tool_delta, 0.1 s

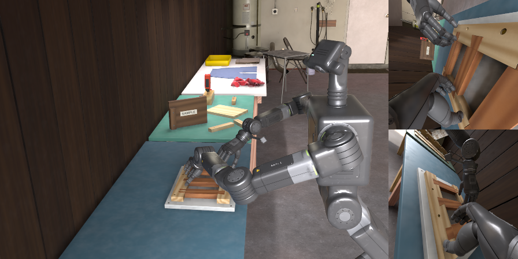R 126 781 1655, -26 97 -2, -75 -21 -63, 51, tips 15 14 124, 21 80 125, 4 80 125, -12 81 122, -28 83 110. L -50 786 1551, -55 82 14, -26 -1 -97, 52, tips 14 -13 124, 20 -79 125, 4 -81 125, -13 -81 121, -27 -82 110. Base. Camera 842, -1 34 94, 100 4 0

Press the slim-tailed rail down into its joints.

R503497515498501500505t505495501i500500500m500499500l500499500 L495499495498501501502t500501500i503495501m500499500r500500500l500500500 B500500500
